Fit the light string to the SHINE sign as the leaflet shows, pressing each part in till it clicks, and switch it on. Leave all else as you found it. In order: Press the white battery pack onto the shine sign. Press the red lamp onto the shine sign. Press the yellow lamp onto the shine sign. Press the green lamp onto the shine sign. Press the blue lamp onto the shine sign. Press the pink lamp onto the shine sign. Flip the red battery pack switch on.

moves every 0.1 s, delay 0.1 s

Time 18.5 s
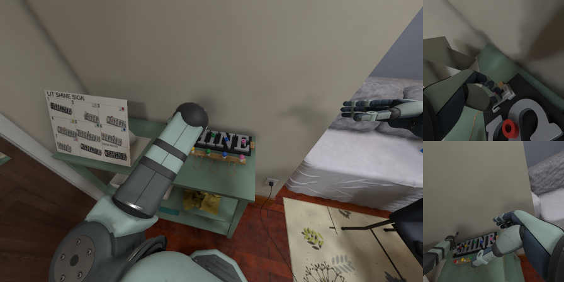C546 R572539313415530542550526583081t513490603i518589604m503590605r489590602e612539205 L446625399487598513597515481006t511467602i519458601m506440606r492463547e483552321

hold
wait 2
Li499501500
Lt504484493i500497501m498517494r500501501
L499501500t502499499i501488503m499507497r500501504
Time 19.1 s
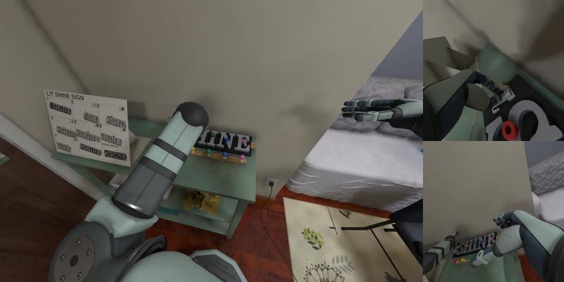C546 R573539313415530542550525583081t513490603i518589604m503590605r489590602e612540205 L446625399487598514597515481006t511467602i518459601m506440606r492463547e483552321

Lt502515503i501483504m499498499r500503506
Lt502518503i501481503m500496499r500501505
L499500500500500499500t502519502i501485501m500493500r500501504
L498499499501500497500t500510501i501493501m500494501r500500503
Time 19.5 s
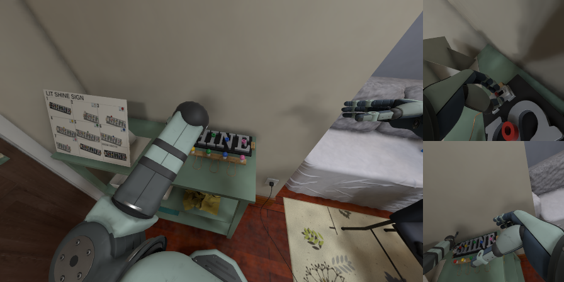C546 R573539313415530542550525583081t513490603i518589604m503590605r489590602e612540204 L446626398488598514597515480024t513477604i519443605m505440605r492466553e484551320

L498499499502501496500t500503500
L498499498503501495500m500500501
L498499497503500494500m500502500
L498498498503500494500t500499500
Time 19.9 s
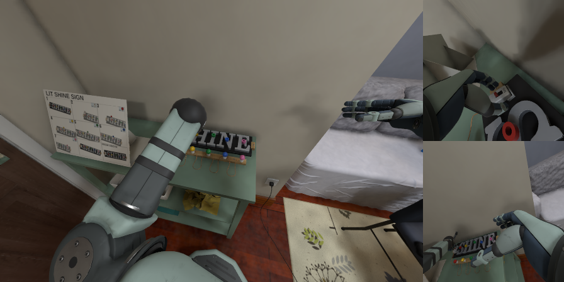C546 R573539313415530542550525583081t513490603i518589604m503590605r489590602e612540204 L446626398492598516597511480039t513487604i520435606m505434606r492466555e482549320

L498499498502501495500
L498499498502501495500
L499499498502500495500
hold
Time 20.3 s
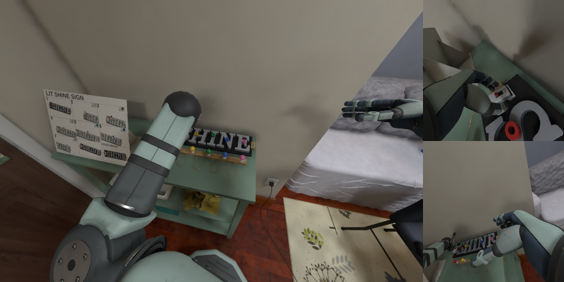C546 R573539313415530542550525583081t513490603i518589604m503590605r489590602e612540204 L445625398501598520598503480038t513486604i520436606m505436605r492466555e478543320

hold
L499499499
hold
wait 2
L498501498500502499500t499499500i500501500m500501500
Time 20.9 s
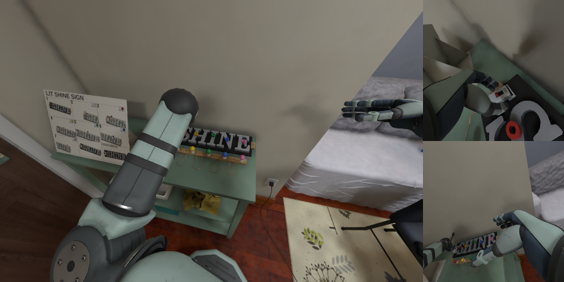C546 R573539313415530542550525583081t513490603i518589604m503590605r489590602e612540204 L446625398503598520598502480037t513486604i520436606m505436605r492466555e478543320

L498502498500504499500i500502500m500502500
L497502498499504499500t500497499i500503499m500502499
L497502498499504499500t501490499i499506499m500505499r500500498
Lt500499500i500501500m500501500r500501500
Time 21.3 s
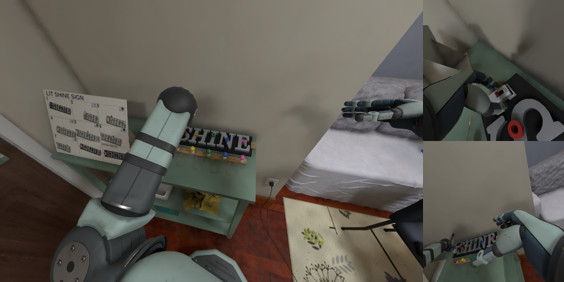C546 R573539313415530542550525583081t513490603i518589604m503590605r489590602e612540204 L445626397505598519597500475033t513484604i520438605m505438605r492466555e477542320

Li500499500m500499500
Lr500500501
Lt500498500i500504500m500504500
Lt500496500
